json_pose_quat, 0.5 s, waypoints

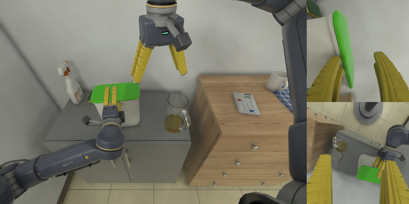R 429 -123 1249, 0 0 -100, -5 100 0, 110. L 592 36 1058, 99 -11 0, 0 0 100, 75. Camera 99 -20 1487, 68 -18 -71, -25 -97 0
{"right": {"position": [0.429, -0.123, 1.249], "rotation": [0.000, 0.025, -1.000, -0.001], "gripper": 0.110}, "left": {"position": [0.592, 0.036, 1.058], "rotation": [0.525, 0.527, 0.473, 0.472], "gripper": 0.075}}

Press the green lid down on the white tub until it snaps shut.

{"left": {"position": [0.579, 0.037, 1.047], "gripper": 0.081}}
